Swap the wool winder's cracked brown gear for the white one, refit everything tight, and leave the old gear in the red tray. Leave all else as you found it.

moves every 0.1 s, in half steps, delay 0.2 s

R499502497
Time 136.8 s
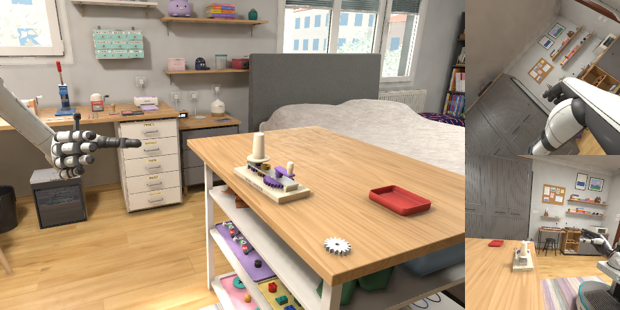C519 R430550421596487475472469409136t521485675i530648677m506649678r482650673l460647646e346500404

hold
Ri501500500m501500500r500485502l500497502
Ri503500500m502500500r501441491l502469509
Rm503500500r502416458l509424494
Ri503501500r503429424l510413454
Rr501467433l506445432
Rr501494465l502484452
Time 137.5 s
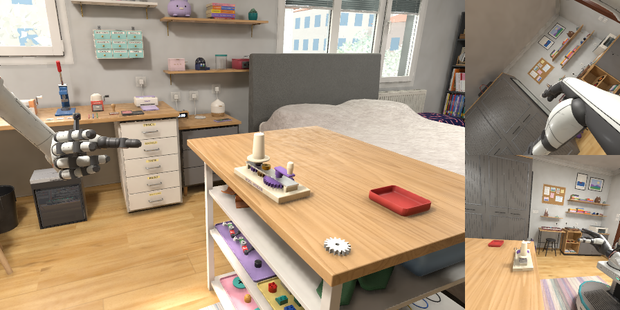C519 R430550421596487475472469409136t521485675i533649677m508649678r484563631l468570639e346500404

Rl500502479
Ri500499500r501501498l501502493
R503500495500502504500t500506502i500494501m500494500
R507500493497504508500t500511502i500489501m500488500
R515498488495506516500t500511501i500493499m500488500r500500499
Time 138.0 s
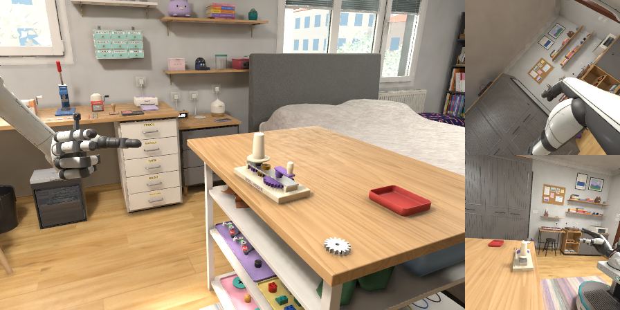C519 R431551420596488474472468409136t521485675i534642679m509648678r486557595l470556585e346500404

R520496484492508523500t500511500i500496498m500488500
R523494479492508528500t500509499i500494498m500488500
R524498477491508532500t500511500i500489500m500488500
R524500477490508534500t500512500i500488500m500488500
R524502477492508535500t500512500i500487500m500488500
